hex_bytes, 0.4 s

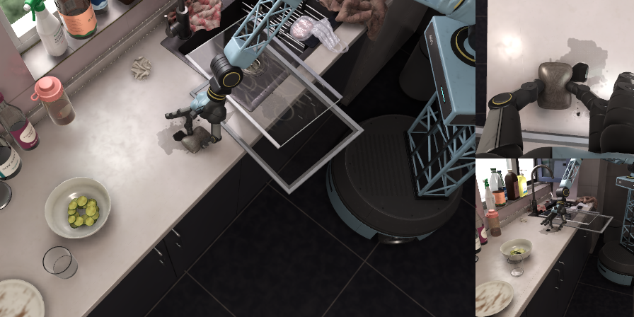R -84 1445 786, -33 88 -33, -71 -1 70, 42, tips 0 -33 176, 30 118 163, 0 32 178, -30 117 164. Camera 2289, 3 90 44, 100 -3 0

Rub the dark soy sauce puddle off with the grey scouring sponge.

691934738800800800D34800800800800800800800800800800800800
